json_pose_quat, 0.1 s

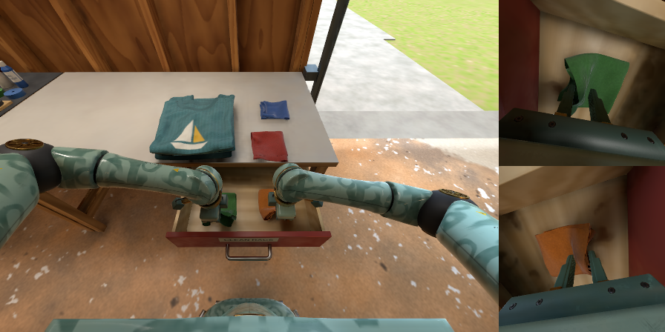R 426 -100 741, 13 0 -99, -99 1 -13, 26. L 419 106 740, 13 -2 -99, 99 0 13, 26. Base. Head 0 52. Camera 171 0 1297, 62 0 -78, 0 -100 0
{"right": {"position": [0.426, -0.100, 0.741], "rotation": [0.048, -0.704, 0.708, -0.045], "gripper": 0.026}, "left": {"position": [0.419, 0.106, 0.740], "rotation": [0.051, 0.705, 0.706, 0.040], "gripper": 0.026}, "base": [0.000, 0.000, 0.000], "head": [-0.001, 0.900]}

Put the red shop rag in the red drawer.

{"right": {"position": [0.416, -0.100, 0.744], "rotation": [0.026, -0.705, 0.709, -0.023], "gripper": 0.029}, "left": {"position": [0.409, 0.107, 0.743], "rotation": [0.029, 0.706, 0.707, 0.018], "gripper": 0.029}}
